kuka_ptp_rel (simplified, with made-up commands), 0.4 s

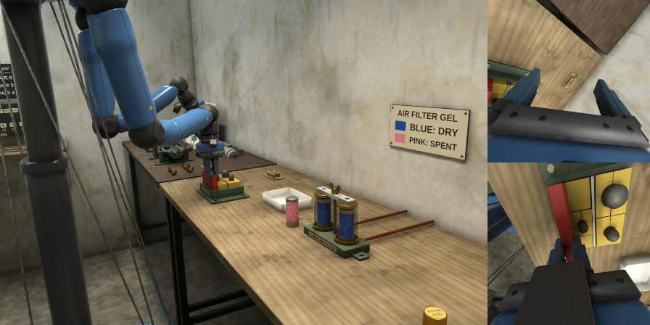R joints -38 9 89 0 -99 -52, 408 38 89, 0 -1 -100, 100 0 0, 19. L joints 9 -6 126 0 -88 -74, 486 279 221, 52 8 -85, 77 39 51, 94. Torso joints 838. Base. Camera -24 -1248 451, 39 89 -23, 91 -41 -5

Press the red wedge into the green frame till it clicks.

R: PTP_REL {A1 0.01, A2 0.13, A3 -2.58, A4 0.01, A5 2.40, A6 0.00}
R: GRIP(0.0)
L: PTP_REL {A1 0.07, A2 0.12, A3 -0.19, A4 0.05, A5 0.03, A6 -0.05}
